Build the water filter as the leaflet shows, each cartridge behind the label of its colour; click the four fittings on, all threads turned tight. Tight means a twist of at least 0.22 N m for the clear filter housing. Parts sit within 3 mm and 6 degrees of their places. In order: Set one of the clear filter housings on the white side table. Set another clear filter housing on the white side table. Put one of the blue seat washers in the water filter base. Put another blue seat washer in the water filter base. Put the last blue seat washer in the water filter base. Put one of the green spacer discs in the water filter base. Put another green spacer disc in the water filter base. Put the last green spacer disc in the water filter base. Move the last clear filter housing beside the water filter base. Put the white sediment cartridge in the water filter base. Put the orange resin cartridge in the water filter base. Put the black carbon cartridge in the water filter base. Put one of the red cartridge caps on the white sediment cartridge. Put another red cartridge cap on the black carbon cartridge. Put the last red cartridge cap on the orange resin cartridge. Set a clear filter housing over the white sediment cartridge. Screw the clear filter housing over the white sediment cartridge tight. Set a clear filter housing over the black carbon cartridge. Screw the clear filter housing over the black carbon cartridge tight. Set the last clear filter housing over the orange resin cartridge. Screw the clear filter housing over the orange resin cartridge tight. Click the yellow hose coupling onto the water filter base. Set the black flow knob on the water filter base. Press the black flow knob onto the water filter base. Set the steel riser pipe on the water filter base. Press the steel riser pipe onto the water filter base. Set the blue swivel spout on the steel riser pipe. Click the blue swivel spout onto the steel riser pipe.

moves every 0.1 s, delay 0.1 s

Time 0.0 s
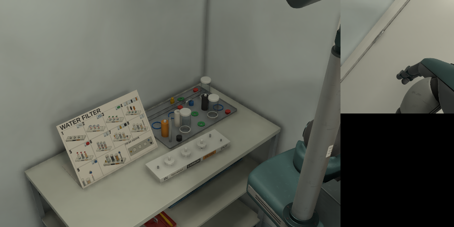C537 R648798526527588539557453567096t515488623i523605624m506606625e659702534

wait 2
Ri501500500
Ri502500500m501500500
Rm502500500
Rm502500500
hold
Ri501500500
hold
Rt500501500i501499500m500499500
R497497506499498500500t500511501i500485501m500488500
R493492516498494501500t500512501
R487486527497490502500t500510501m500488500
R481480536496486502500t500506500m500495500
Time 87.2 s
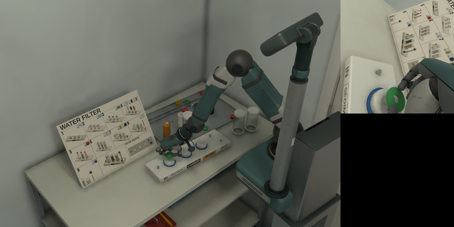C537 R497826595502599515401500512019t517523606i517570607m506543565e562694576

R499505501494509503500
R499506501496506502500
R500507500498503501500
R501509500
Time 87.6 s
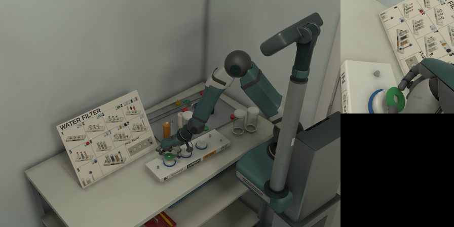C537 R496828595499600507403497523019t517523606i517570607m506543565e560695577

R501510500
R500509500
R500506500
R500502500
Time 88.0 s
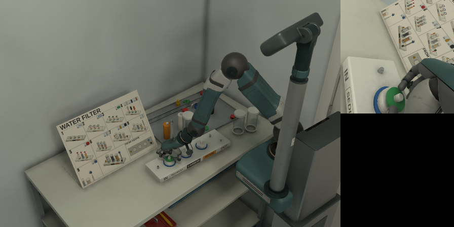C537 R496831595499600507403497524019t517523606i517570607m506543565e558698578

hold
hold
Rt500501500i501498499
Rt500499500i500499500
Rt500498500i500502500
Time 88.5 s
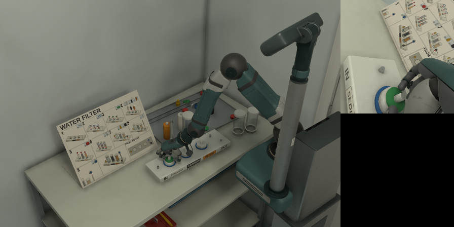C537 R496832595499600507403497524019t517523606i517570607m506543565e557698578

Rt499495500i499505500
Rt499494501i499508500m500500502
Rm500500506
Rm500500506
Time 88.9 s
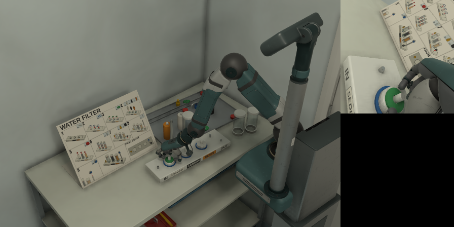C537 R496832595499600507403497524025t516518607i516575607m506543565e557698578

Rm500500506
Rm500500504
Rm500500503
hold
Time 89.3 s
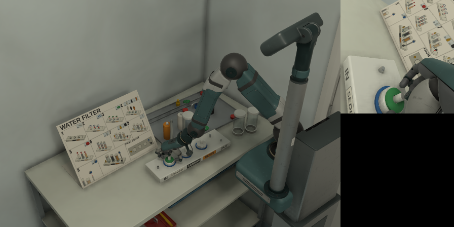C537 R496832595499600507403497524029t516516607i516578607m506543572e557698578

hold
R503490502500501500500
R507480506499502500500t500496504i499505508
R518476514499505499500t500493512i499508515
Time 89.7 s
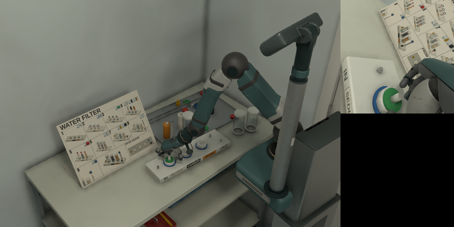C537 R497829596499600507403497524030t516516607i516578608m506543574e558697578

R528478522498508497500t500491513
R535484528497511496500i500505508
R538489531497513496500i500502502
R540492532497513497500
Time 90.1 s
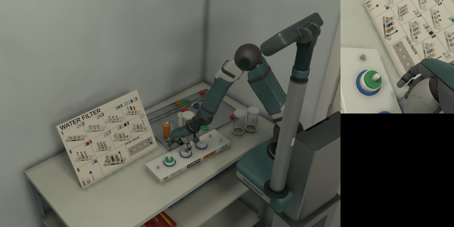C537 R509821605503600503407502537044t516506621i515588623m506543574e569689579

R540492534498514497500t499499501
R540493535497514496500
R539493537497515496500
R538493539497516496500t500499500
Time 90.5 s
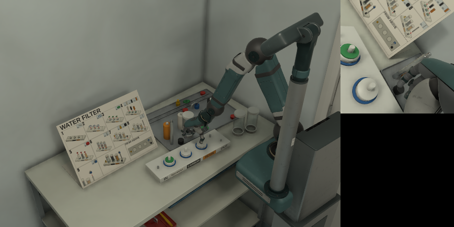C537 R525818618508600498417508555045t515506622i515588623m506543574e579685582

R537492540497516497500
R534492543497516497500
R529493547496515497500
R522495550496514497500
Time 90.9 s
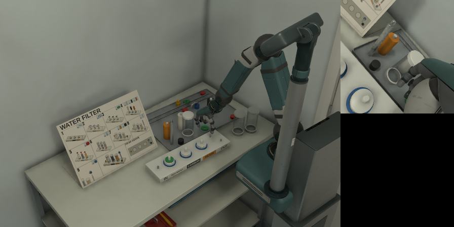C537 R540815634510599490432514572045t515505622i515588623m506543574e587683586

R516499551497512498500
R511511546498509498500
R508524538498507499500
R505529524499504499500
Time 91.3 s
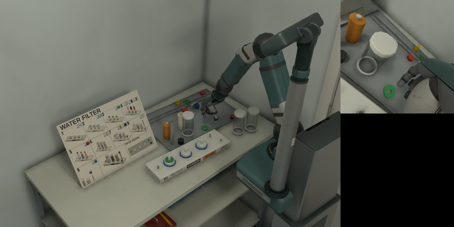C537 R545817652511598483445520581045t515505622i515588623m506543574e588687595

R503526511500502500500
R502516503
hold
hold
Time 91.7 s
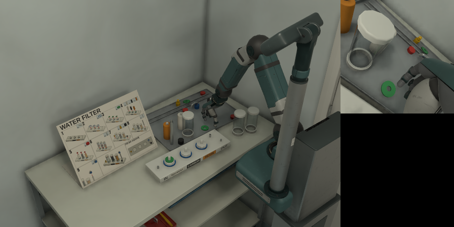C537 R546826657511598482448521583045t515505622i515588623m506543574e584694605

hold
R501508500
R500517500
R500520500
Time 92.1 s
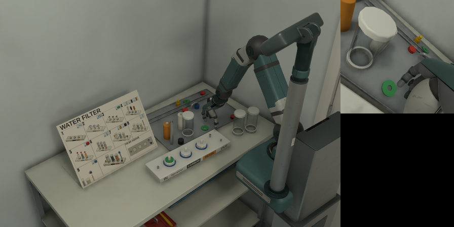C537 R546828657511598483448520583045t515505622i515588623m506543574e584695605

R500517500
R500516499
R500515500
R497510504
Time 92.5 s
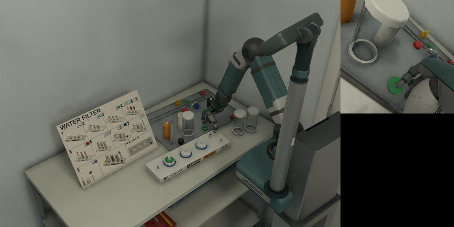C537 R546835657511598483448520583046t515504622i515588623m506543574e581699610

R495507507500499500500t498502500
R492507510
R491506511t498507500
R491504510t498509500
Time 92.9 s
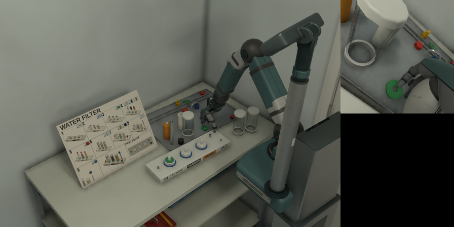C537 R544836660512597481447523582051t514499622i515588623m506543574e580701612

R492501508t499510499
R495495504t500509499
R498489501t501507499
R500489499t500501500
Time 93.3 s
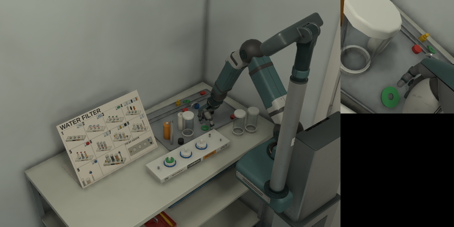C537 R542834663512598482447522582042t513508622i515588623m506543574e579702612

Rt500497500
hold
R500500500t501497500
R501498499t502498500
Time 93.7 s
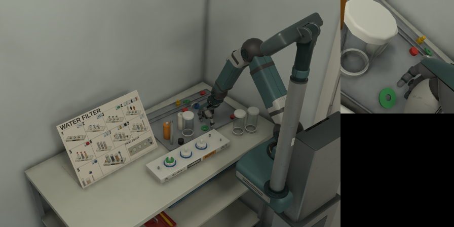C537 R542832663511598483447521582044t513506622i515588623m506543574e580700611

R501491499
R502483498
R506478492
R511479486
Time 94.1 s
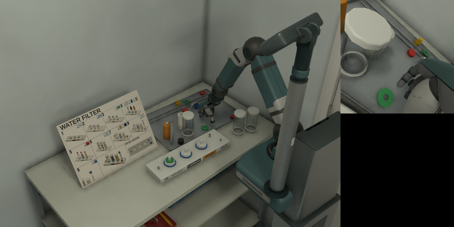C537 R543827662511598483447520582046t515505622i515588623m506543574e581698608

R510492487
R507506491
R503509496
hold
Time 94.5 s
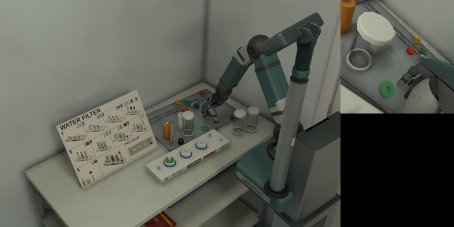C537 R546825657511598483447520582046t515505622i515588623m506543574e584693604

hold
hold
R499509501
R499518501
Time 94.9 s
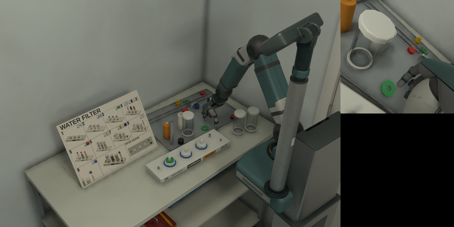C537 R546826657511598483447520582046t515505622i515588623m506543574e584694604

R500520500
R500518500
R500516500
R500515501
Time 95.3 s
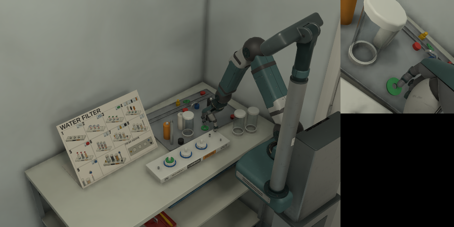C537 R546834657511598483447521582046t515505622i515588623m506543574e581698609

R497510504
R495508507t498502500
R492507510t497504500
R491506511501500501500t497507500
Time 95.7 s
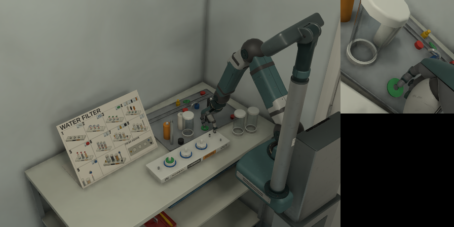C537 R545836659512597481447523582052t515499622i515588623m506543574e580701611

R492504509t498509500
R493501508t499510500
R495495505t500510499
R498489501t501508499
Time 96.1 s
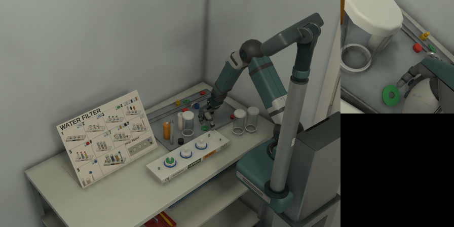C537 R542835663512597481447523582046t513505622i515588623m506543574e579703613

R500490499t500502499
R500494499t500497500
Rt500495500
Rt501496501
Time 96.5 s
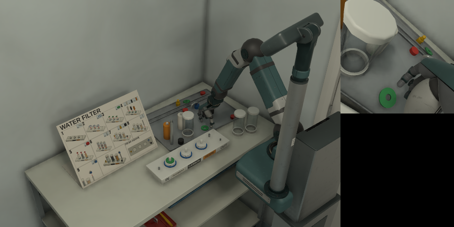C537 R542832663511598482447521582043t513508622i515588623m506543574e580700611

R500499499t501498500
R501491499t502499500
R502483498
R507478491
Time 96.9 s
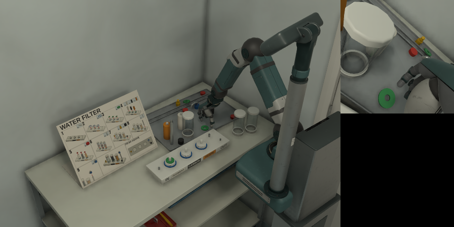C537 R542830662511598482447521582046t515505622i515588623m506543574e580699610

R511479485
R510492487
R507506491
R503509496
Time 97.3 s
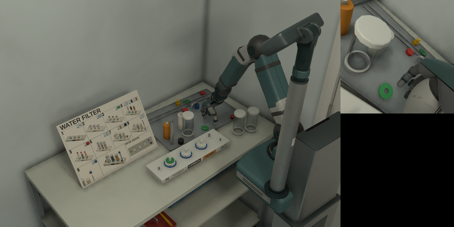C537 R546824657511598483447521582046t515504622i515588623m506543574e584693604

hold
hold
hold
R500509501
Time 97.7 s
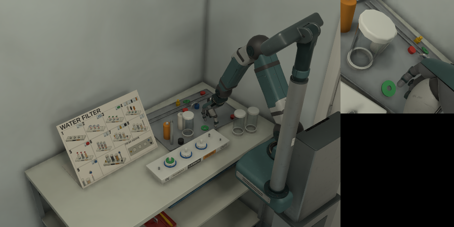C537 R546826657511598482447521582046t515504622i515588623m506543574e584694605

R500517501
R500520501
R500518500
R500516499
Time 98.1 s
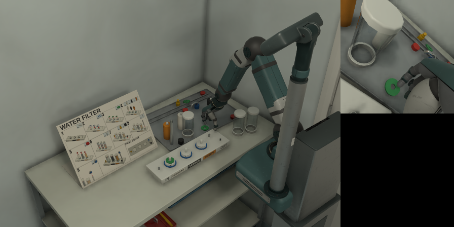C537 R546832657512598482447521582046t515504622i515588623m506543574e582697608

R500515500
R497509505
R495507508t498502500
R492507510501500501500t497505500
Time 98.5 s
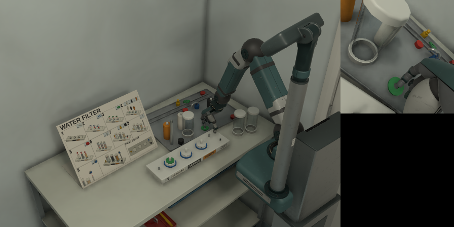C537 R545836658512597481447522582050t516500622i515588623m506543574e580700611

R491505511t497508500
R492504510t497509500
R493502509t499510499
R495495504t500510499
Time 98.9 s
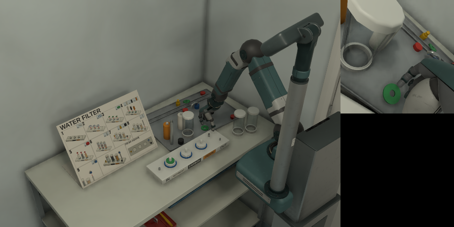C537 R543836662512597481448523582049t513501623i515588623m506543574e579702612

R498489500
R500489499t500501500
Rt500496500
hold
